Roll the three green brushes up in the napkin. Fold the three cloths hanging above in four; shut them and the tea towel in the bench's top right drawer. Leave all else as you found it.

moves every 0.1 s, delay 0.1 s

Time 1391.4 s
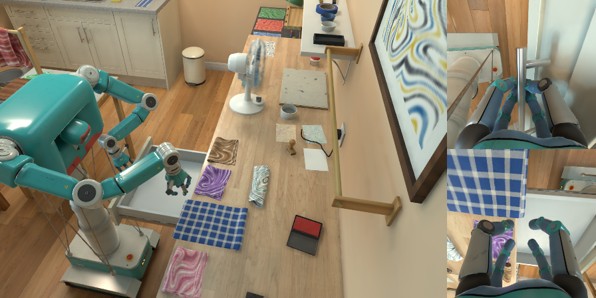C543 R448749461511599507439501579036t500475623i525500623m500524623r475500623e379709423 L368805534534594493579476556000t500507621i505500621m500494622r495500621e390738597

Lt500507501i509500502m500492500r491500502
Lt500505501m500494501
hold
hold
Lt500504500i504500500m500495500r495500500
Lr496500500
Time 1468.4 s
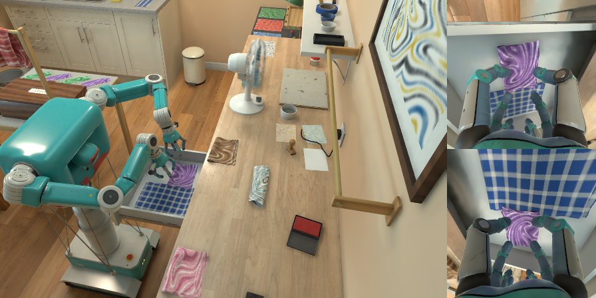C543 R423779510529596503446514583048t500469623i531500623m500530623r469500623e381745445 L432777546525596487583486555053t500534623i533500623m500467623r467500623e397728622

R500496493498500493500t500497500i503500500m500503500r497500500 L522475497502500496500t500504500i504500500m500496500r496500500
R501496493498500493500t500498500 L522475497501500496500t500511500i511500500m500489500r489500500
R501495493499500492500t500497500i503500500m500503500r497500500 L523474497501500496500t500503500i504500500m500496500r496500500
R501495493499500492500 L523475497501499496500t500510500i511500500m500489500r489500500
R500496492498500493500t500497500i503500500m500503500r497500500 L522475497502499496500t500503500i504500500m500496500r496500500
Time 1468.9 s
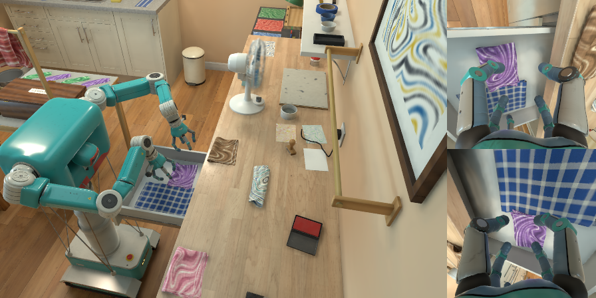C543 R424777506542591501448523582055t500465623i534500623m500534623r466500623e381746440 L445764544531594490581479554072t500543623i542500623m500458623r458500623e401722617

R500495493498500493500 L522475497502500496500t500511500i511500500m500489500r489500500
R501495493499500493500t500497500i503500500m500504500r497500500 L522476497501500496500t500504500i504500500m500496500r496500500
R501496493499500493500m500503500 L525485497500500496500t500510500i511500500m500489500r489500500
R501496493498500493500t500497500i503500500m500504500r497500500 L528494496500501497500t500503500i504500500m500496500r496500500
R501495493498500493500 L529498496499501497500t500507500i507500500m500493500r492500500
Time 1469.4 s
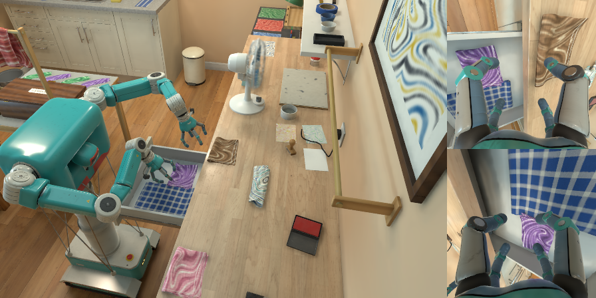C543 R425775502554584498452532582063t500461623i538500623m500538623r462500623e381746436 L459755542537592492580473554096t500555623i554500624m500446624r446500624e405718611

R501495493499500493500t500497500i504500500m500503500r496500500 L528499496499500496500t500503500i503500500m500497500r497500500
R500495493499500493500i503500500r497500500 L528499496499500496500t500504500i504500500m500496500r496500500
R500496493498500493500 L528498496499500496500
R500498496 L528498496499501497500
L528498496499501497500i502500499m500498499r498500499
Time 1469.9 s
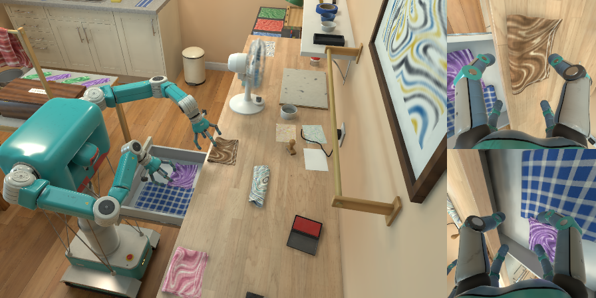C543 R426773499564577496456540580069t500458623i541500623m500541623r459500623e381745431 L475755540542590490578469554106t500560623i559500624m500441624r441500624e408719603

R499498500 L529498496500500496500t500501500
L528498496500500496500i501500500r499500500
L528498496499500496500
L526500497499500497500
L516504498
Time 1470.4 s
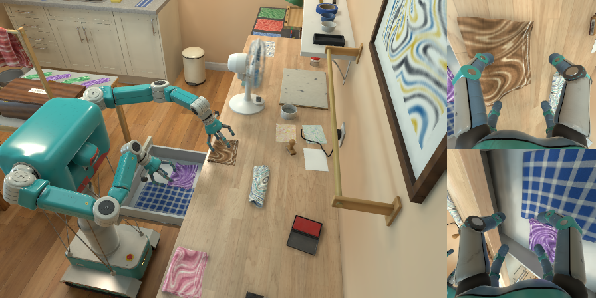C543 R426773499564577496457541580069t500458623i542500623m500541623r458500623e381745431 L491755538547587489577465554108t500561623i561500623m500439623r439500623e411719593

L505508499
R499499500 L499511500500500499500
L498511500
L499510500
L499510501
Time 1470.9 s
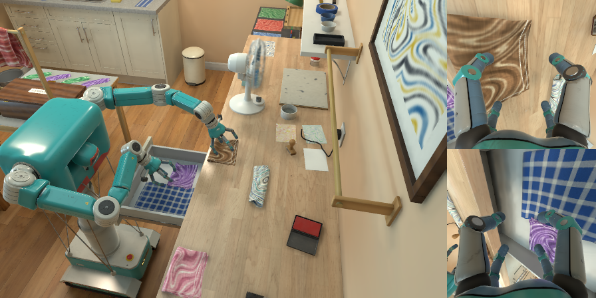C543 R426773498564577496457540580069t500458623i542500623m500541623r458500623e381745431 L493760537548587488577465553108t500561623i561500623m500439623r439500623e412721590

L499509500
L499506500e500500501
L499504500
L500502500
L499503500
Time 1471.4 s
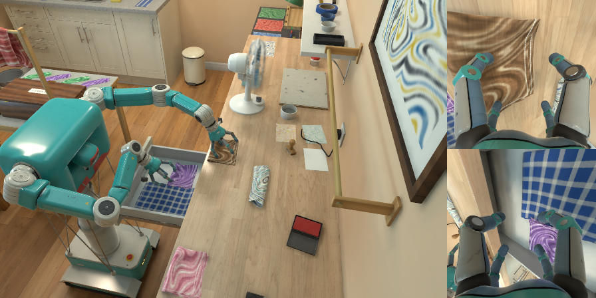C543 R426773498564577496456540580069t500458623i542500623m500541623r458500623e381746431 L493765538548587488577465553108t500561623i561500623m500439623r439500623e412723590

L499504500
hold
hold
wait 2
L497501497
L496501493m500500501
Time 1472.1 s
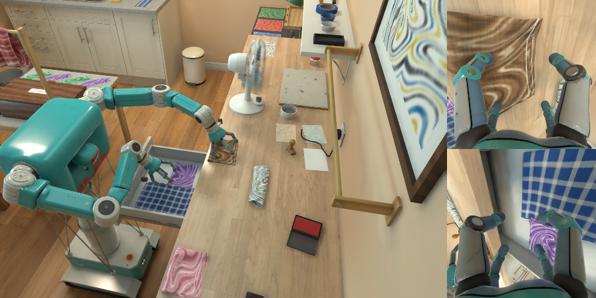C543 R426773498564577496457540580069t500458623i542500623m500541623r458500623e381746431 L493766537548587488577465553108t500561623i561500623m500439623r439500623e412724590

L495501491
L494501491
L494501491500499500500m500497500
L494501491i501500500
L494501491i501500499m500495499
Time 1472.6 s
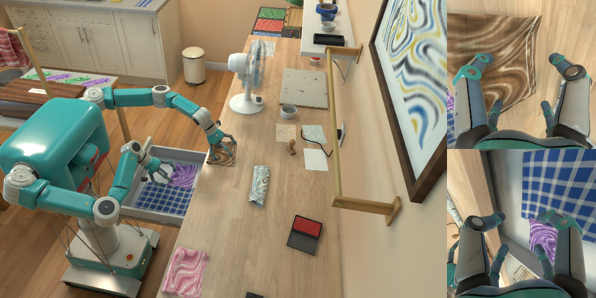C543 R426773498564577496457541580069t500458623i542500623m500541623r458500623e381746431 L491766534548587489577465554106t500561623i561500623m500442624r439500623e412724589

L494501491
L494501491m500495499
L495501491500499500500m500495499
L496501495
L498501498m500495499
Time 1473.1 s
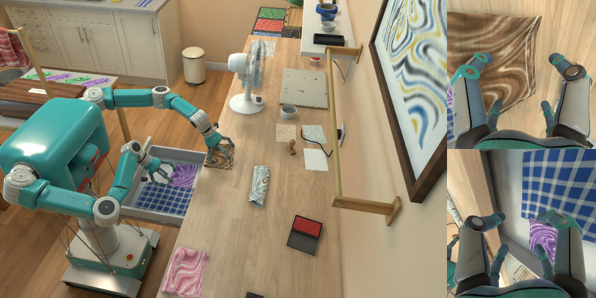C543 R426773498564577496457540580069t500458623i542500623m500541623r458500623e381746431 L489766529548587489576465555108t500561623i562500622m500440624r439500623e413724587

Li500500501
hold
Li499500501m500496499
L496501497
L494501494
L492501492
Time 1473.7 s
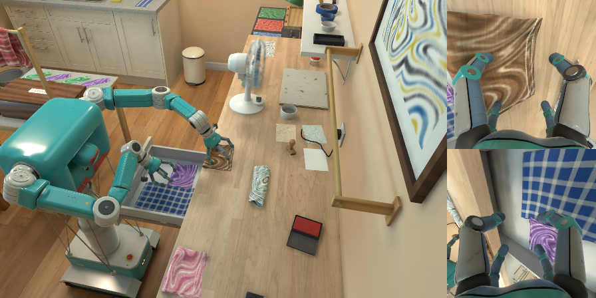C543 R426773498564577496457540580069t500458623i542500623m500541623r458500623e381746431 L488766528548587489576465555109t500561623i561500623m500438623r439500623e413724587

L492501492
L492501492
L492501492
L492501492m500498500
L492501492
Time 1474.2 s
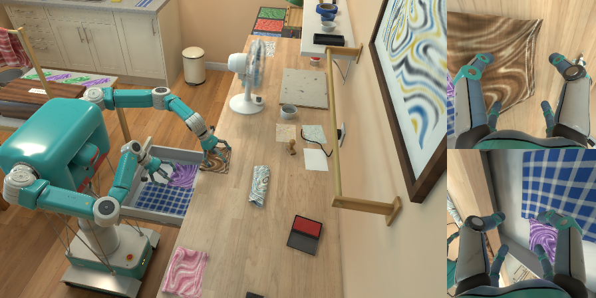C543 R426773498564577496457540580069t500458623i542500623m500541623r458500623e381746431 L484766523548587489576465555110t500561623i561500623m500438623r439500623e413724586

L492501491
L492501491
L492501492500499500500m500498500
L492501492i501500499m500499499
L492501492
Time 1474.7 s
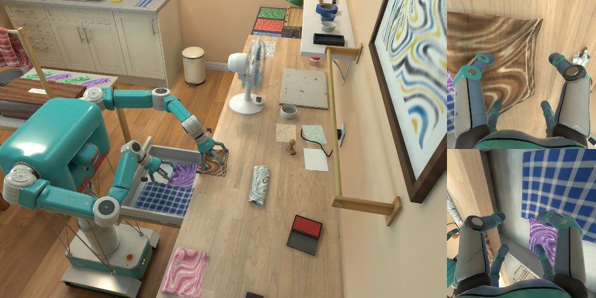C543 R426773498564577496457540580069t500458623i542500623m500541623r458500623e381746431 L481766519548587489575465556109t500561623i561500623m500438623r439500623e413724584

L492501492
hold
hold
hold
hold
Rt500498500i502500500m500502500r498500500 L498491500i501500501
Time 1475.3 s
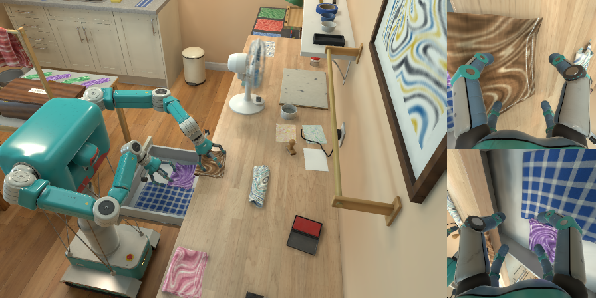C543 R426773498564577496457540580069t500458623i542500623m500541623r458500623e381746431 L479766517548587489575465556108t500561623i561500623m500439623r439500623e413724583

Rt500497500i503500500m500504500r497500500 L498481501m500498501
Rm500503500 L499475501500500499500i500500501m500499501
R500498501500500499500t500497500i504500500m500504500r496500500 L496476503500501499500m500502501
R505497503500500498500t500497500m500503500 L486487514498501496500t500494500i491500501m500511501r508500501
R511496505500500497500t500496500i504500500m500504500r496500500 L476496525496501493500t500497500i498500500m500503500r503500500
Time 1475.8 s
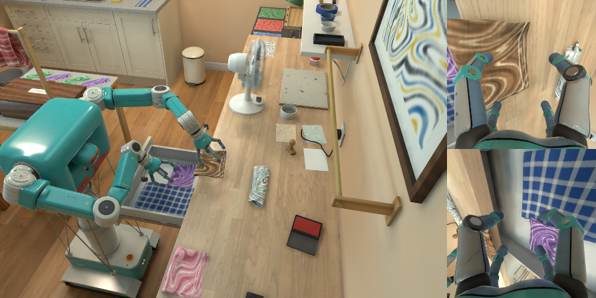C543 R427773499564576496457541580077t500455623i545500623m500545623r455500623e381745431 L477757518549586489575464555109t500561623i562500624m500438623r439500623e413720584

R513496507499500497500t500496500i504500500m500504500r496500500 L470503531495501492500t500499500r499500500
R513495506499500497500t500496500i504500500m500504500r496500500 L469503531495501492500t500494501i490500501m500510501r510500501
R513496505499500497500t500496500i504500500m500504500r496500500 L469503530495501492500t500500499i498500500m500502500r502500500
R514496506499500497500t500497500i504500500m500504500r496500500 L471504528495501492500t500497500i494500500m500507500r507500500
R516496508500500497500 L479509520497501494500t500488499i482500498m500519498r518500498
